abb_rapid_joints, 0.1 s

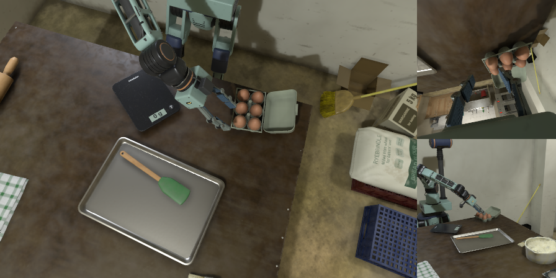R joints 33 54 64 96 -9 43 -74, 535 270 1010, -3 67 -74, -100 -5 0, 67. Torso joints 373. Camera 875 310 1732, -32 -9 -94, -31 95 1
MoveAbsJ [32.6,54.3,63.9,96.3,-8.6,42.7,-73.8], vmax, fine, tool0;
g_MoveTo 67.4;
Set_torso [373.2];

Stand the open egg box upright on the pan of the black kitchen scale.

MoveAbsJ [33.4,55.6,66.7,102.4,-7.5,38.4,-75.4], vmax, fine, tool0;
